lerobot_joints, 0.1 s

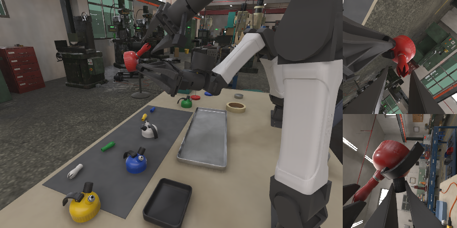R joints 47 34 100 -58 81 -100, 500 145 262, 54 81 24, 30 8 -95, 17. L joints 34 12 61 57 117 -39, 477 142 328, 82 -1 -57, 50 50 71, 36. Camera 178 583 363, 41 -81 -43, -89 -46 1
{"right_j1.pos": 46.8, "right_j2.pos": 34.2, "right_j3.pos": 100.0, "right_j4.pos": -58.5, "right_j5.pos": 80.8, "right_j6.pos": -99.6, "right_grip.pos": 23, "left_j1.pos": 34.0, "left_j2.pos": 11.9, "left_j3.pos": 61.0, "left_j4.pos": 56.7, "left_j5.pos": 116.9, "left_j6.pos": -39.3, "left_grip.pos": 48}

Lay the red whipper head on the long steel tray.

{"right_j1.pos": 46.8, "right_j2.pos": 34.2, "right_j3.pos": 100.0, "right_j4.pos": -58.5, "right_j5.pos": 80.8, "right_j6.pos": -99.6, "right_grip.pos": 10, "left_j1.pos": 31.1, "left_j2.pos": 13.7, "left_j3.pos": 56.3, "left_j4.pos": 58.9, "left_j5.pos": 115.2, "left_j6.pos": -20.2, "left_grip.pos": 48}
